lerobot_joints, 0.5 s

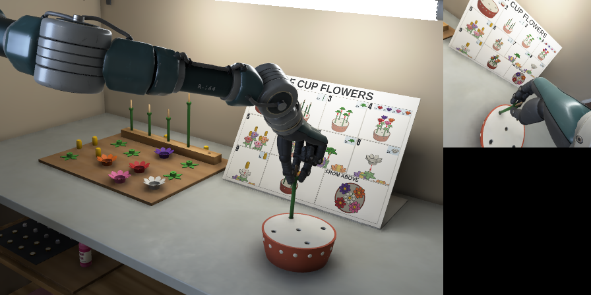R joints 94 113 -106 65 115 -42 -33, 247 -774 148, 4 -2 -100, 90 -43 4, 5, tips 15 37 124, 24 56 125, 6 58 125, -10 43 56, -22 42 51. Torso joints 752. Base. Camera -699 -898 543, 90 26 -34, 29 -96 3
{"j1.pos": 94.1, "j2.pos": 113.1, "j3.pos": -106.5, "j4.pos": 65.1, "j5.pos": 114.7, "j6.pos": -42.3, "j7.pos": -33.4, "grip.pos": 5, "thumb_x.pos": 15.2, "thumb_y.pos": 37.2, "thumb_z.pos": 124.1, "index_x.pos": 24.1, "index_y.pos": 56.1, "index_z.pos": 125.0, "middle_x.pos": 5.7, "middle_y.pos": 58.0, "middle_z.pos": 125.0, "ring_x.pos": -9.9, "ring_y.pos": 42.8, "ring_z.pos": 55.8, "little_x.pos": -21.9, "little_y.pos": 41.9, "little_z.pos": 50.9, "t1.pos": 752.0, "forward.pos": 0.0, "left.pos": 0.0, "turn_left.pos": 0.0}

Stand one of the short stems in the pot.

{"j1.pos": 95.5, "j2.pos": 112.7, "j3.pos": -109.6, "j4.pos": 64.4, "j5.pos": 116.1, "j6.pos": -40.7, "j7.pos": -34.9, "grip.pos": 0, "thumb_x.pos": 15.3, "thumb_y.pos": 46.7, "thumb_z.pos": 121.0, "index_x.pos": 22.9, "index_y.pos": 51.1, "index_z.pos": 123.2, "middle_x.pos": 5.5, "middle_y.pos": 51.9, "middle_z.pos": 122.1, "ring_x.pos": -10.0, "ring_y.pos": 43.0, "ring_z.pos": 55.5, "little_x.pos": -21.5, "little_y.pos": 41.9, "little_z.pos": 51.1, "t1.pos": 752.0, "forward.pos": 0.0, "left.pos": 0.0, "turn_left.pos": 0.0}
